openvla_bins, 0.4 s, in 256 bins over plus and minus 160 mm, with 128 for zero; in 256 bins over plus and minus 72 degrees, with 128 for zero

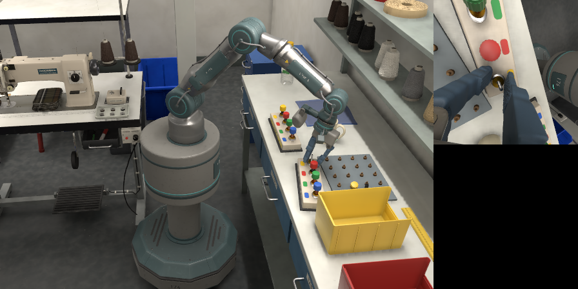R 335 54 1643, -27 80 54, -80 -50 34, 27. Camera 1025, 0 -83 -56

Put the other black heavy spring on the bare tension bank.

128 120 122 128 128 128 77
